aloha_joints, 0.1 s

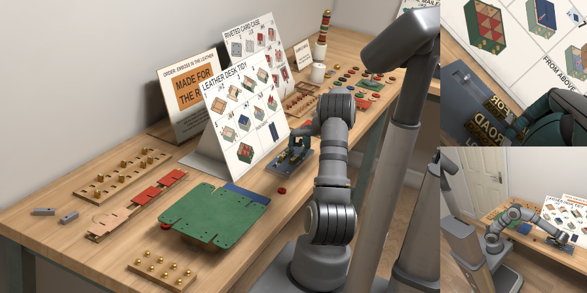R joints 57 33 -21 85 55 62 -98, 303 -431 34, 1 -1 -100, 100 -4 1, 7, tips 13 24 105, 13 50 106, 5 38 53. Torso joints 404. Base. Camera -196 1185 887, 38 -80 -46, -87 -48 12
[1.001, 0.574, -0.367, 1.491, 0.959, 1.088, -1.715, 0.09, 0.013, 0.024, 0.105, 0.013, 0.050, 0.106, 0.005, 0.038, 0.053, 0.404, 0.000, 0.000, 0.000]

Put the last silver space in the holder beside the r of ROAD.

[1.002, 0.574, -0.367, 1.491, 0.958, 1.090, -1.715, 0.17, 0.013, 0.019, 0.105, 0.012, 0.057, 0.106, 0.005, 0.037, 0.053, 0.404, 0.000, 0.000, 0.000]
